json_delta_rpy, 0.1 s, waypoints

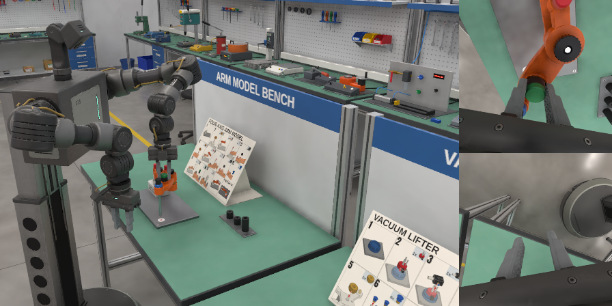R 411 -370 197, 0 0 -100, -98 22 0, 36. L 395 56 176, 2 -10 -99, 96 27 0, 27. Base. Camera 968 -1509 907, -18 92 -36, 98 19 0

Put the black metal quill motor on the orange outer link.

{"right": {"position": {"x": 0.2, "y": 0.0, "z": 0.1}, "rotation": {"roll": -0.1, "pitch": -0.2, "yaw": -0.2}}, "left": {"position": {"x": 0.0, "y": 0.9, "z": -1.2}, "rotation": {"roll": 0.1, "pitch": -0.1, "yaw": 0.4}, "grip": 0.00}}
